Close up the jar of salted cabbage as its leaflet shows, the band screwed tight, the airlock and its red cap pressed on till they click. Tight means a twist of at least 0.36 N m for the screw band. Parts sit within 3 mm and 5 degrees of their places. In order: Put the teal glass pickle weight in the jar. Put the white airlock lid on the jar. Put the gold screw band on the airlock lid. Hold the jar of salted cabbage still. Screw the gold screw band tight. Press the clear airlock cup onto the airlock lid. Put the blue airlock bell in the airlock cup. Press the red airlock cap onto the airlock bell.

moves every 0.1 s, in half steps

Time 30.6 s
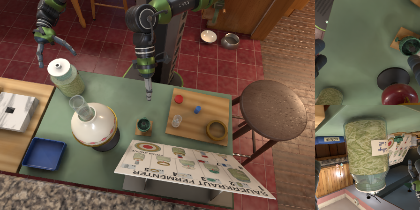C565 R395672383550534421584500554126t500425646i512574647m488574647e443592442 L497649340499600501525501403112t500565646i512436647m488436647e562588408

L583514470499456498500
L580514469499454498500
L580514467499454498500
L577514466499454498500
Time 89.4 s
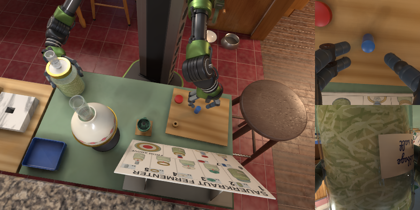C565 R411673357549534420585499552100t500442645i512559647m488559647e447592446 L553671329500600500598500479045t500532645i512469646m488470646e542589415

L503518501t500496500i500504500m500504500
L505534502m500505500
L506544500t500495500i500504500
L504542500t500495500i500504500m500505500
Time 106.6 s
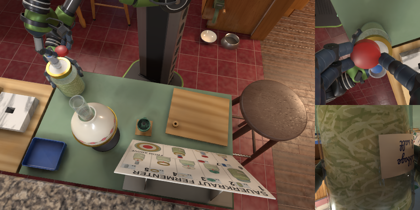C565 R411673357549534420585499552100t500442645i512559647m488559647e447592446 L421624355501600500443501418030t500523644i512474646m488476646e513588386

L427518511
L462516507499504503500
hold
hold
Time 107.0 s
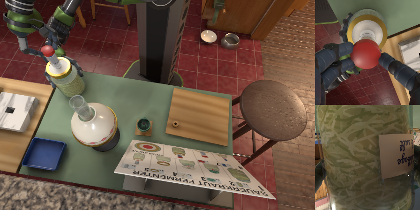C565 R411673357549534420585499552100t500442645i512559647m488559647e447592446 L411626356500600500440500420030t500523644i512474646m488476646e505585385

hold
hold
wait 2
Lt500477491i500524491m500523491
hold
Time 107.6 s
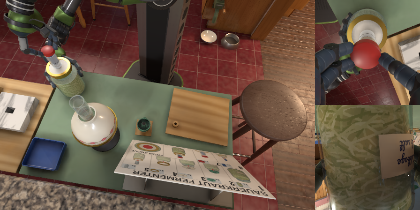C565 R411673357549534420585499552100t500442645i512559647m488559647e447592446 L411626356500600500440500420030t500523644i512474646m488477646e505585385

hold
L503500501502500499500
L500504500504500498500
L499508498504500498500
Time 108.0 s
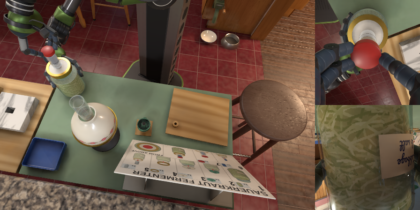C565 R411673357549534420585499552100t500442645i512559647m488559647e447592446 L411627356501600501440501420030t500523644i512474646m488477646e505585385

L499512498503500497500
L500512500
L501510502
L503510501
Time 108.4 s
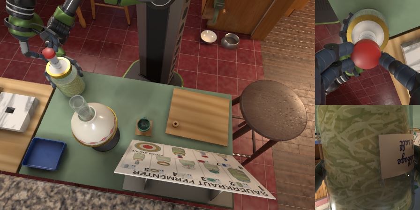C565 R411673357549534420585499552100t500442645i512559647m488559647e447592446 L410629356502600502440503420030t500523644i512474646m488477646e504584385

L503510501
L503512501
L503512501
L503512501
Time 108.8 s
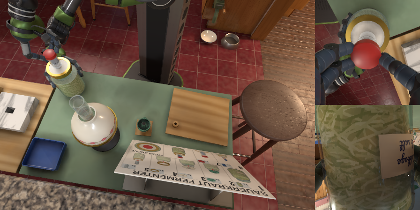C565 R411673357549534420585500552100t500442645i512559647m488559647e447592446 L410631356502600502440503420030t500523644i512474646m488477646e504584385

L504514500
L504518500
L504522500
L502500499500500500500
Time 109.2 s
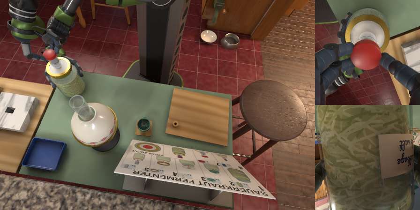C565 R411673357549534420585500552100t500442645i512559647m488559647e447592445 L410631356501600502440503420030t500523644i512475645m488477645e504584385

Lt500475489i500521493m500520493
L502500499
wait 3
L504498500
L504496500
L504494500
